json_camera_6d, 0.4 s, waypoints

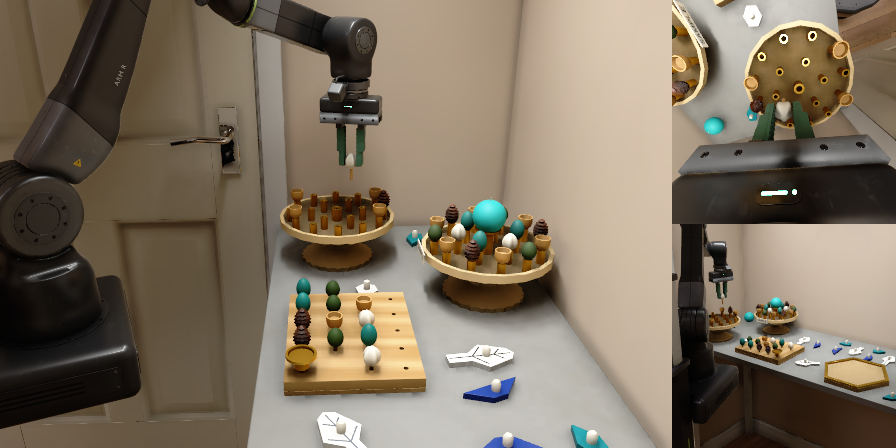R 29 -126 1194, 1 92 38, -97 -8 22, 23. Base. Camera 559, -1 -92 -39
{"arm": {"position": [0.029, -0.126, 1.194], "rotation": [-0.232, 0.375, -0.898, -0.973, -0.080, 0.218], "gripper": 0.023}, "base": [0.000, 0.000, 0.000]}

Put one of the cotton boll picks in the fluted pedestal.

{"arm": {"position": [0.025, -0.129, 1.258], "rotation": [-0.231, 0.379, -0.896, -0.973, -0.080, 0.216], "gripper": 0.019}, "base": [0.000, 0.000, 0.000]}
